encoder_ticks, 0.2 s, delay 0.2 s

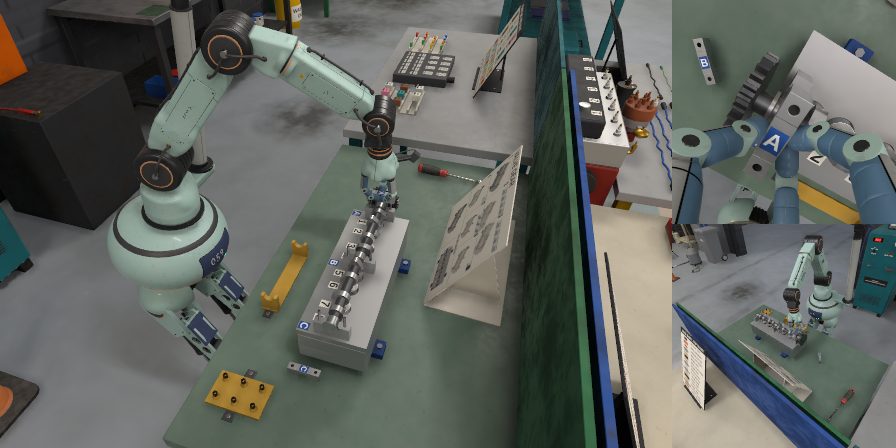R joints -15 23 93 7 53 101, 492 165 198, 1 14 -99, -1 -99 -14, 10, tips 0 -21 147, 8 6 143, -6 6 143. Torso joints 266. Base. Camera 714 -770 945, -26 70 -66, 94 33 -2
1882,2311,3106,2131,2655,3192,10,0,-21,147,8,6,143,-6,6,143,266,0,0,2048

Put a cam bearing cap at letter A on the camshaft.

1883,2326,3118,2133,2630,3187,0,0,-10,142,7,1,141,-3,1,141,266,0,0,2048
